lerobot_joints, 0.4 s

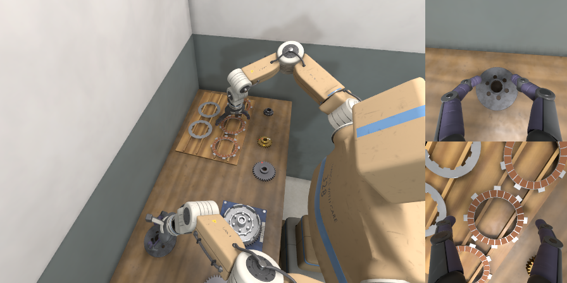R joints 118 50 -131 91 -74 2 -74, 426 -487 48, 8 -23 -97, -93 -36 1, 126, tips 0 -82 142, 0 81 143. L joints 106 -3 -124 61 -50 -9 -111, 640 104 86, 64 1 -77, 2 -100 0, 54, tips 0 36 146, 0 -35 147. Torso joints 441. Base. Camera 360 302 896, 14 -60 -79, -99 -16 -5
{"right_j1.pos": 118.0, "right_j2.pos": 50.0, "right_j3.pos": -130.7, "right_j4.pos": 90.8, "right_j5.pos": -73.7, "right_j6.pos": 2.5, "right_j7.pos": -73.8, "right_grip.pos": 100, "right_thumb_x.pos": 0.0, "right_thumb_y.pos": -81.9, "right_thumb_z.pos": 141.7, "right_index_x.pos": 0.0, "right_index_y.pos": 80.8, "right_index_z.pos": 142.6, "left_j1.pos": 105.8, "left_j2.pos": -2.8, "left_j3.pos": -123.9, "left_j4.pos": 60.6, "left_j5.pos": -50.4, "left_j6.pos": -9.2, "left_j7.pos": -110.6, "left_grip.pos": 43, "left_thumb_x.pos": 0.0, "left_thumb_y.pos": 35.6, "left_thumb_z.pos": 146.1, "left_index_x.pos": 0.0, "left_index_y.pos": -35.2, "left_index_z.pos": 146.7, "t1.pos": 441.4, "forward.pos": 0.0, "left.pos": 0.0, "turn_left.pos": 0.0}

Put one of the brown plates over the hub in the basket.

{"right_j1.pos": 114.6, "right_j2.pos": 50.3, "right_j3.pos": -130.7, "right_j4.pos": 90.3, "right_j5.pos": -70.7, "right_j6.pos": 0.7, "right_j7.pos": -73.1, "right_grip.pos": 100, "right_thumb_x.pos": 0.0, "right_thumb_y.pos": -82.7, "right_thumb_z.pos": 141.9, "right_index_x.pos": 0.0, "right_index_y.pos": 81.2, "right_index_z.pos": 142.4, "left_j1.pos": 105.8, "left_j2.pos": -2.7, "left_j3.pos": -123.9, "left_j4.pos": 60.6, "left_j5.pos": -50.4, "left_j6.pos": -9.2, "left_j7.pos": -110.6, "left_grip.pos": 43, "left_thumb_x.pos": 0.0, "left_thumb_y.pos": 35.1, "left_thumb_z.pos": 146.0, "left_index_x.pos": 0.0, "left_index_y.pos": -35.6, "left_index_z.pos": 146.8, "t1.pos": 441.4, "forward.pos": 0.1, "left.pos": 0.0, "turn_left.pos": 0.0}
